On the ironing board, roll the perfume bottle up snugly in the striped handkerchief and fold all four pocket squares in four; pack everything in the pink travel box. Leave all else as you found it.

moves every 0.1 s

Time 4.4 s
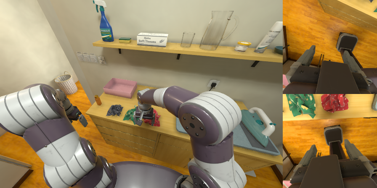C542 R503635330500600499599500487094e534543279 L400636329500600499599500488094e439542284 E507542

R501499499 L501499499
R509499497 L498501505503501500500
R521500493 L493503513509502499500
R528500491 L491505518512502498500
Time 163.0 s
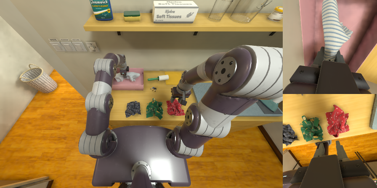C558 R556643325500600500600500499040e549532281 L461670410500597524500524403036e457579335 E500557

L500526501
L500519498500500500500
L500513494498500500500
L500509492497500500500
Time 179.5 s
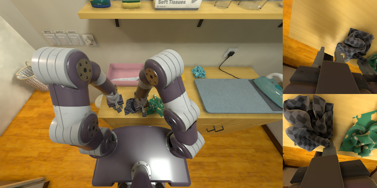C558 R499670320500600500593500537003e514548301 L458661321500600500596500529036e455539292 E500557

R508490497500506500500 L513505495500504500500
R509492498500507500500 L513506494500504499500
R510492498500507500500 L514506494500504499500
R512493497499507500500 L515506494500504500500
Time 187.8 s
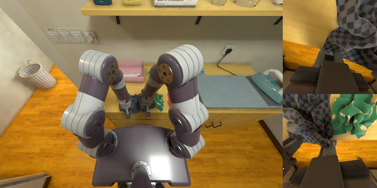C558 R508665318500600500598500517003e523542297 L473675318500600500600500508032e468550305 E500557

hold
hold
L500500499500500500496
hold
hold
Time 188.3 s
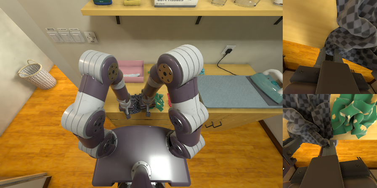C558 R508664318500600500598500517003e523542297 L473675318500600500600500508028e468550305 E500557

hold
L500500499500500500495
hold
hold
hold
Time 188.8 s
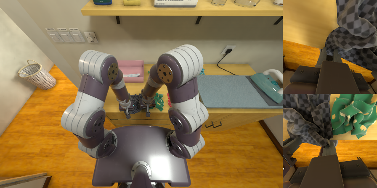C558 R508664318500600500598500517003e523542297 L473675318500600500600500508024e468550305 E500557

L500500499500500500496
hold
hold
hold
L500500499500500500496
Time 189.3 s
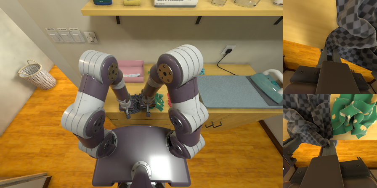C558 R508664318500600500598500517003e523542297 L473675318500600500600500508016e468550305 E500557

hold
hold
hold
L500500499500500500496
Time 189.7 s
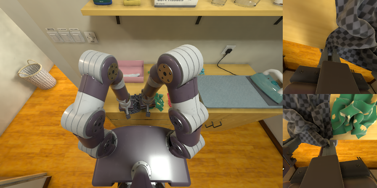C558 R508664318500600500598500517003e523542297 L473675318500600500600500508013e468550305 E500557

hold
L500500499500500500497
hold
L501501499500500500497
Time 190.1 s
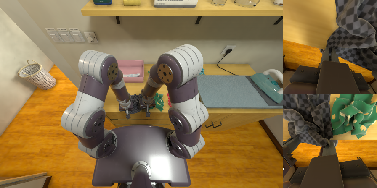C558 R508664318500600500598500517003e523542297 L473675318500600500600500508004e468550305 E500557

hold
hold
hold
L500500499500500500495
hold
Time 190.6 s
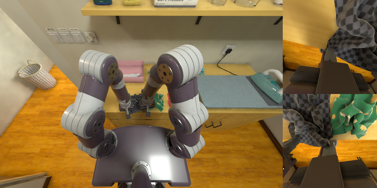C558 R508665318500600500598500517003e523542297 L473675318500600500600500508000e468550305 E500557

hold
hold
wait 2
L500497499
L500493499500500500540
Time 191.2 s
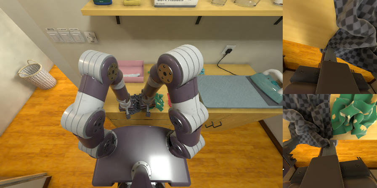C558 R508665318500600500598500517003e523542297 L473675318500600499600500508000e468549304 E500557

L500489500500500500540
L499488500501500500526
L496488499
L495487499
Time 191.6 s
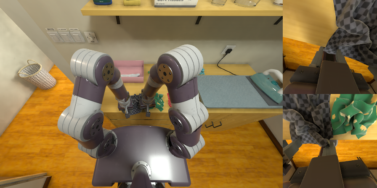C558 R508664318500600500598500517003e523542297 L472670318500600500600500508044e465546300 E500557

L494487499
L493487499
L495492499
L498497499
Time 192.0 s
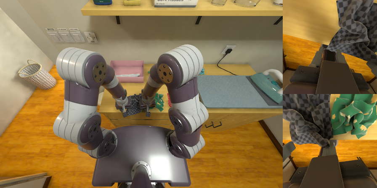C558 R508664318500600500598500517003e523542297 L470666318500600500600500508044e462542296 E500557

hold
hold
L504505503500500500486
L507510506
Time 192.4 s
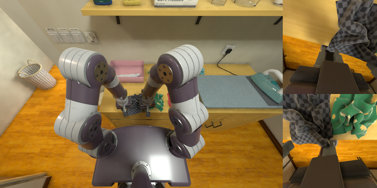C558 R508664318500600500598500517003e523542297 L471667319500600500600500508030e463543297 E500557

L509512507
L509512507500500501500
L509512507
L508511506500500500500
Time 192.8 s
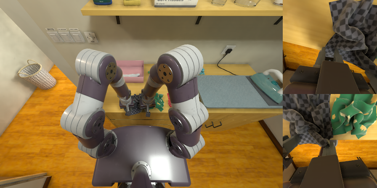C558 R508664318500600500598500517003e523542297 L474673322499600500600501508030e467548303 E500557

L505507504
L502504501
L500502499
L500502499
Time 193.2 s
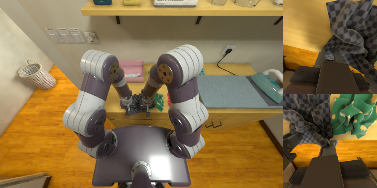C558 R508665318500600500598500517003e523542297 L475675323499600500600501508030e468550306 E500557

L500501499
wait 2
L500500499
hold
L500500499
hold
L500500499
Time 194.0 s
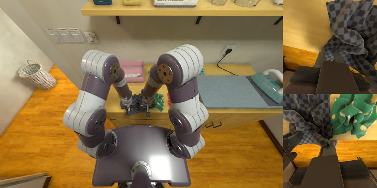C558 R508665318500600500598500517003e523542297 L475675323500600500600501508030e468551306 E500557

L499500502
L499500505
L499500507
L498500508
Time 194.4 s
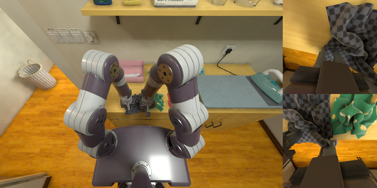C558 R508665318500600500598500517003e523542297 L475675326499600499600501508030e468551307 E500557

L498500509
L499500508
L499500508
L498500508
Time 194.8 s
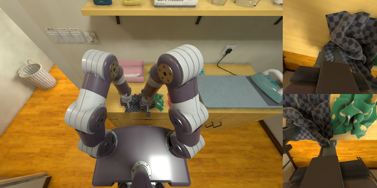C558 R508665318500600500598500517003e523542297 L474675329500600499600501508030e467552309 E500557

L498500508
L499500508
L499500508
L498499507
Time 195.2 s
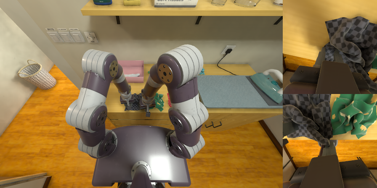C558 R508665318500600500598500517003e523542297 L473675333500600499600501508030e466552310 E500557

L498494503
L497488499
L497485497
L497485496500500500510
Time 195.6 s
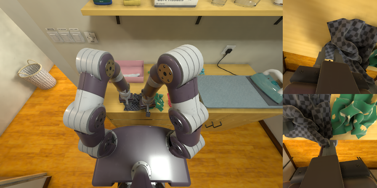C558 R508664318500600500598500517003e523542297 L472671333500600500600500508030e465550307 E500557

L497489493
L498492492
L498493490
L498494490
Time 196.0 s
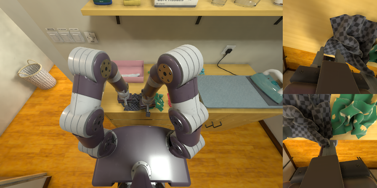C558 R508665318500600500598500517003e523542297 L471667330500600500600500508040e463546303 E500557

L499496494
hold
L500499499
hold
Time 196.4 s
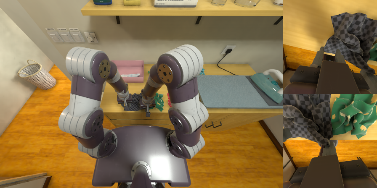C558 R508665318500600500598500517003e523542297 L471667329500600499600500508040e463546302 E500557

hold
hold
L501504495500502500504
L503509491501503500500
L503510490501504500500
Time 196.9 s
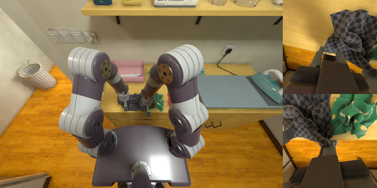C558 R508665318500600500598500517003e523542297 L471669327500600500600501506044e464547303 E500557

L503509490500504500500
L503510489500504499500
L503510490500504499500
L501507494
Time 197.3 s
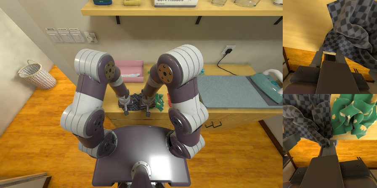C558 R508664318500600500598500517003e523542297 L472673323500600500600500500044e466549305 E500557

L500503497
L500502498
L501502499
hold
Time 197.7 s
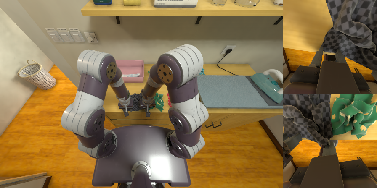C558 R508665318500600500598500517003e523542297 L472675323500600500600500499044e466550306 E500557

L500500500
hold
L500500499
hold
hold
L500500499
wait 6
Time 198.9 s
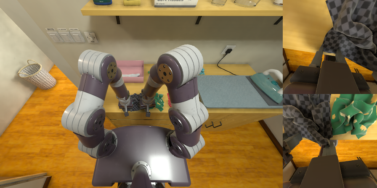C558 R508665318500600500598500517003e523542297 L472675323500600500600500500044e466550306 E500557

L500500499501500500496
hold
L500500499500500500500
hold
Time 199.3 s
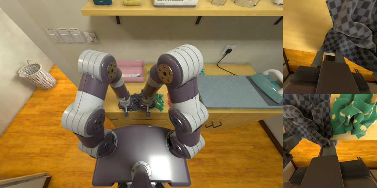C558 R508665318500600500598500517003e523542297 L472675323500600501600500499040e466550306 E500557

L501500499500500500495
hold
hold
L500500499
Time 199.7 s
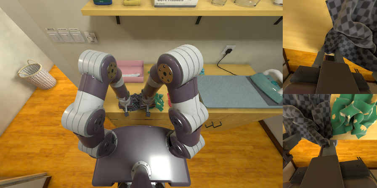C558 R508665318500600500598500517003e523542297 L472675323500600500600500499035e466550306 E500557

L500500499500500500495
hold
hold
hold
L500500499500500500495
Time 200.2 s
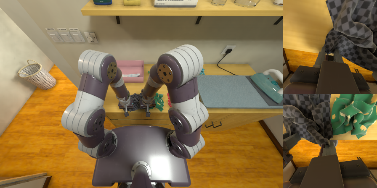C558 R508665318500600500598500517003e523542297 L472675323500600500600500499025e466550306 E500557

hold
hold
hold
L500500499500500500495
hold
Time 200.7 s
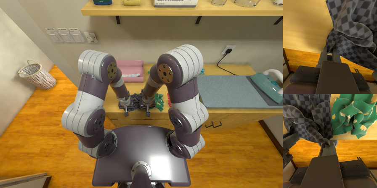C558 R508665318500600500598500517003e523542297 L472675323500600500600500499020e466550306 E500557

hold
hold
L500500499500500500495
hold
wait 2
